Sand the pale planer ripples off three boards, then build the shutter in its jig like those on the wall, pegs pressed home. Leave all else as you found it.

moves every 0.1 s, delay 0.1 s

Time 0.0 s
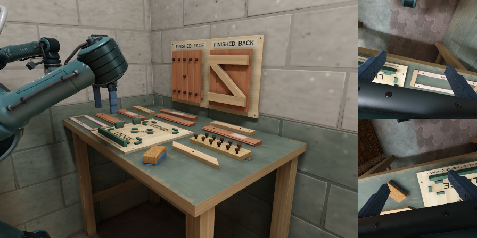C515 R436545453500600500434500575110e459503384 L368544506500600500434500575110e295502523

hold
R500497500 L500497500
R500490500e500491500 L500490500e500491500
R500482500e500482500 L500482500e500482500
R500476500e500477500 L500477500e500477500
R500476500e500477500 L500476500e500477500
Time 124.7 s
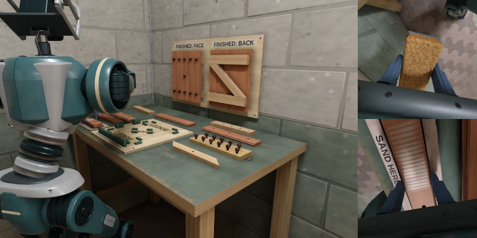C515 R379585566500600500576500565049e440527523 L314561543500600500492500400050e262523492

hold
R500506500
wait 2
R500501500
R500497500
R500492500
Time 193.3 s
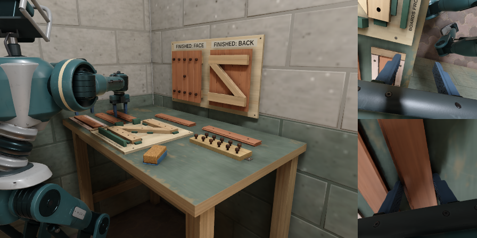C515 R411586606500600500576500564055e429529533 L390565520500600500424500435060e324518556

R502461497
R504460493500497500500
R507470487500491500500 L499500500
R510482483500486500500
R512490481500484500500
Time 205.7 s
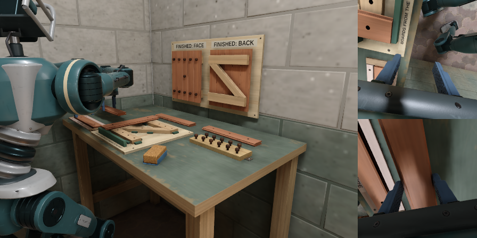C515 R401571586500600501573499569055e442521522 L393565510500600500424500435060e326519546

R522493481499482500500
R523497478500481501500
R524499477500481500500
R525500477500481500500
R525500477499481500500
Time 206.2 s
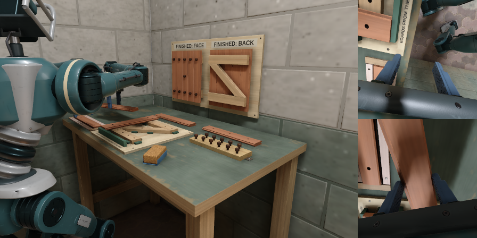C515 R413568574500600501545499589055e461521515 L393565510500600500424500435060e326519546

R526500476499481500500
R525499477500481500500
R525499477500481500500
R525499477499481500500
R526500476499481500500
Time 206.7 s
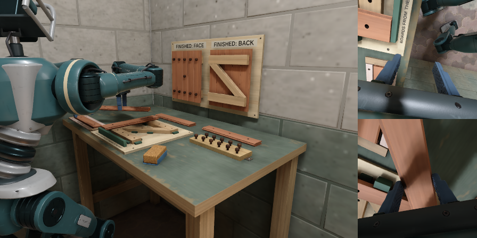C515 R427568562500600500510500599055e476522504 L393565510500600500424500435060e326519546

R526500476500481500500
R525500477500482500500
R525499477500482500500
R525499477499481500500
R525499477499481500500
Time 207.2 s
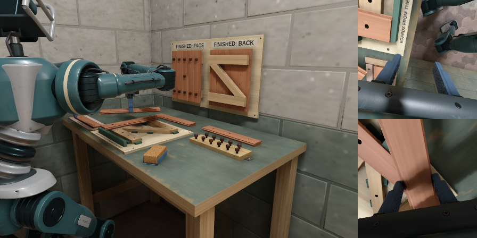C515 R441568549500600500474500597055e489523490 L393565510500600500424500435060e326519546

R525500477500481500500
R526500477500481500500
R524500478500482500500
R522502479500482500500
R517508484500487499500
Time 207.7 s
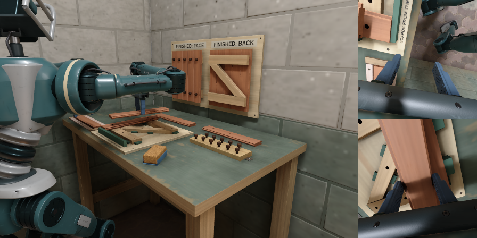C515 R454569537500600500442499582055e497524475 L393565510500600500424500435060e326519546

R509516492500494499500
R503516497
R501508499
hold
hold
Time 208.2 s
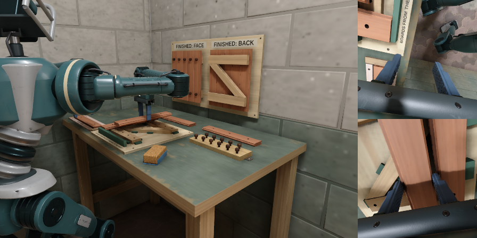C515 R458574534500600500435500576055e499526471 L393565510500600500424500435060e326519546

R494501495
R488504490
R486506487
R487508488499500501500
R491511492
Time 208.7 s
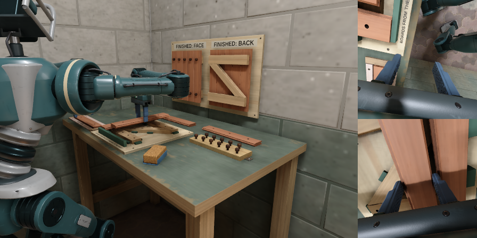C515 R454576530501600501435500576055e499526471 L393565510500600500424500435060e327519546

R496512497
R498509498
R498505498
R498502498
R497500498
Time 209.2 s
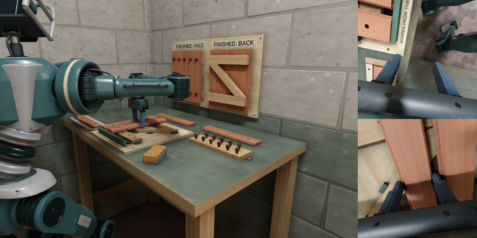C515 R451581527500600500435500576055e499528470 L393565510500600500424500435060e327519546

hold
hold
hold
R500499500500500500500
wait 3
R499500500500500500510
R499500500500500500505
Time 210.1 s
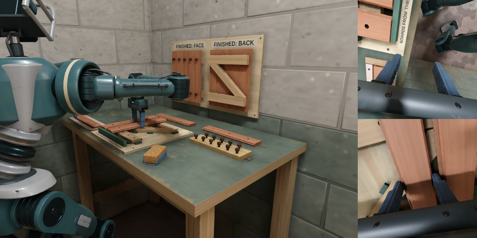C515 R451581527500600500436500577055e499528470 L393565510500600500424500435060e326519546

hold
R500500500
R500500500502500502500
R501498500507500507500
R501496501512500510500
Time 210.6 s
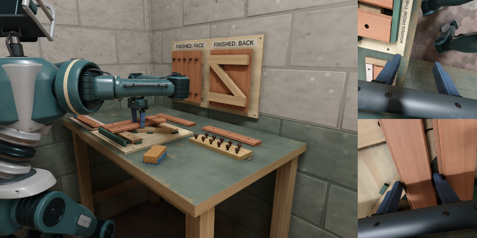C515 R451581527499600501436499576060e499528469 L393565510500600500424500435060e327519546

R501496500514500511500
R500497501512500510500
R496498504
R492500506
R491500508
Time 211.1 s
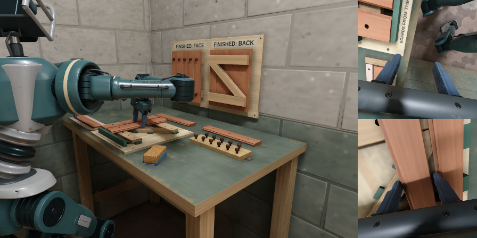C515 R450579528483597520438474574060e502528457 L393565510500600500424500435060e326519546

R492500507
R494500506
R496500504
hold
R499500502501500501500
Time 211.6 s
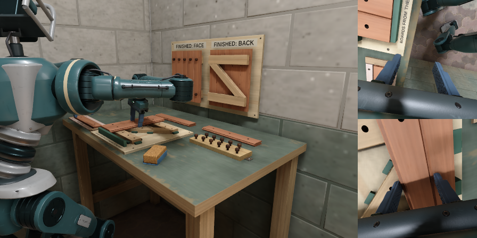C515 R447580531483597519438474574061e501529461 L393565510500600500424500435060e327519546

hold
hold
R502499498
R505497495501500500500
R508488493
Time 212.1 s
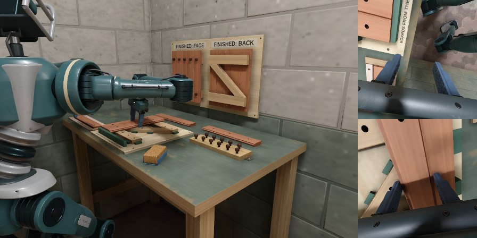C515 R448579530483596520438474574060e502529459 L393565510500600500424500435060e326519546

R510480493500501500500
R521482493499507500500
R533490492497513500500
R541496492496517500500
R544500493496519500500
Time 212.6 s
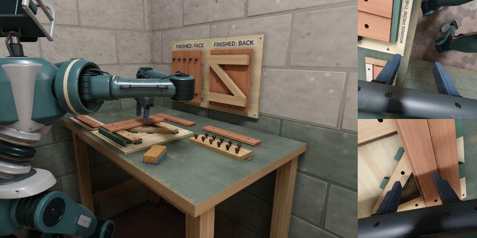C515 R459572526485597520448475582060e503526449 L393565510500600500424500435060e326519546

R544501493497519501500
R544501492497519500500
R544501492496519500500
R544501492496518500500
R545501492496519500500
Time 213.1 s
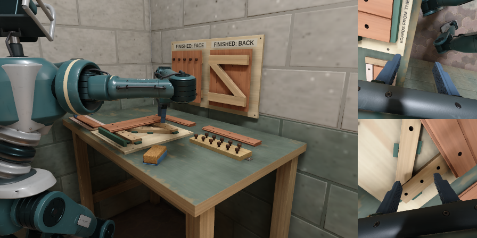C515 R483572523491598518481481596060e503525440 L393565510500600500424500435060e326519546

R544501492496519500500
R544501492496519500500
R544501492497518500500
R544501492497518500500
R544501492496519500500
